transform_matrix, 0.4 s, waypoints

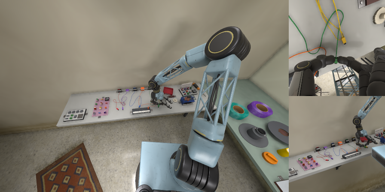R 568 94 43, -11 -23 -97, -21 -95 25, 5, tips 0 -17 158, 30 114 165, 0 11 160, -30 114 166. Camera 17 207 831, 64 4 -77, 6 -100 0
matrix: 0.971 -0.212 -0.113 0.568 -0.233 -0.945 -0.230 0.094 -0.058 0.249 -0.967 0.043; gripper: 0.005; thumb: 0.000 -0.017 0.158; index: 0.030 0.114 0.165; middle: 0.000 0.011 0.160; ring: -0.030 0.114 0.166

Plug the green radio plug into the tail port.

matrix: 0.910 -0.414 0.027 0.563 -0.373 -0.846 -0.381 0.106 0.181 0.337 -0.924 0.080; gripper: 0.000; thumb: 0.000 -0.010 0.155; index: 0.030 0.111 0.167; middle: 0.000 0.001 0.155; ring: -0.030 0.117 0.163
